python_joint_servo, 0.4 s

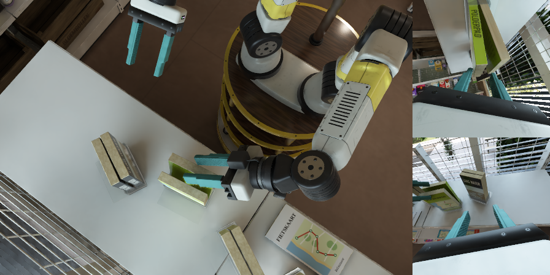R joints 40 -23 11 98 30 63 -46, 481 -269 229, 75 14 -65, 18 -98 0, 60. L joints -62 13 -66 85 59 70 70, 608 -37 201, 38 -76 -52, 88 13 46, 45. Camera 680 49 939, -19 -14 -97, -57 82 -1
right.servo_j([0.698, -0.403, 0.198, 1.709, 0.528, 1.096, -0.798])
right.gripper.move(0.060)
left.servo_j([-1.080, 0.220, -1.149, 1.475, 1.029, 1.224, 1.220])
left.gripper.move(0.045)

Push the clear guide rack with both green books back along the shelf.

right.servo_j([0.699, -0.403, 0.199, 1.708, 0.526, 1.097, -0.796])
left.servo_j([-1.001, 0.270, -1.121, 1.432, 1.090, 1.236, 1.159])
left.gripper.move(0.050)
